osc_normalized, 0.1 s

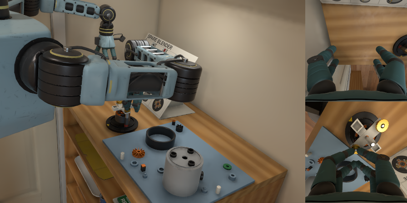R 466 -59 100, 0 1 -100, 89 46 0, 4, tips 18 -11 128, 19 9 129, -19 5 130, -19 -5 130. L 584 234 160, 0 0 -100, -31 -95 1, 91, tips 18 53 131, 19 -54 131, -19 -53 131, -19 53 131. Base. Camera -208 -672 577, 71 55 -44, 65 -75 10

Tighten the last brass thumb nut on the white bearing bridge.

[-0.011, 0.000, 0.000, -0.008, -0.007, -0.117, 1.00, 0.000, 0.000, 0.000, 0.000, 0.000, 0.000, 0.000, 0.000, 0.000, 0.000, 0.000, 0.000, 0.000, 0.000, 0.000, 0.000, 0.000, 0.000, -0.63, 0.000, 0.000, 0.000, 0.000, 0.000, 0.000, 0.000, 0.000, 0.000, 0.000, 0.000, 0.000, 0.000, 0.000, 0.000]
